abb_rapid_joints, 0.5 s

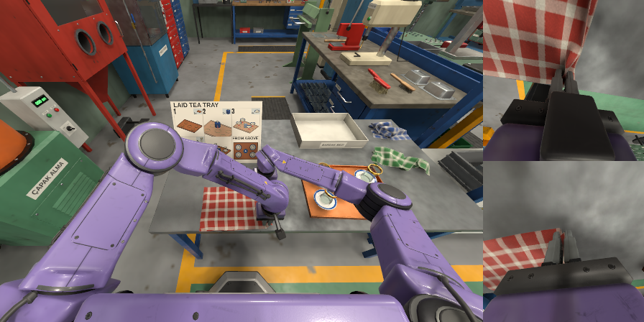R joints 67 31 98 92 37 104 26, 503 -92 814, 0 0 -100, 3 -100 0, 10. L joints 109 -11 54 95 -55 -59 110, 353 -97 814, 0 0 -100, 2 -100 0, 9. Torso joints 740. Base. Head 0 50. Camera 126 0 1451, 64 0 -77, 0 -100 0
T_ROB_R: MoveAbsJ [66.8,30.5,97.7,91.5,37.3,104.4,26.0], vmax, fine, tool0;
T_ROB_R: g_MoveTo 9.7;
T_ROB_L: MoveAbsJ [108.5,-10.8,53.8,95.4,-54.6,-59.1,110.1], vmax, fine, tool0;
T_ROB_L: g_MoveTo 9.4;
Set_torso [739.7];
Set_base [0.0,0.0,0.0];
Set_head [0.1,50.0];

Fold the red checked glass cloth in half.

T_ROB_R: MoveAbsJ [68.1,30.2,97.8,92.1,37.6,105.8,26.1], vmax, fine, tool0;
T_ROB_R: g_MoveTo 5.7;
T_ROB_L: MoveAbsJ [110.1,-9.6,54.4,97.1,-53.9,-59.5,110.2], vmax, fine, tool0;
T_ROB_L: g_MoveTo 4.4;
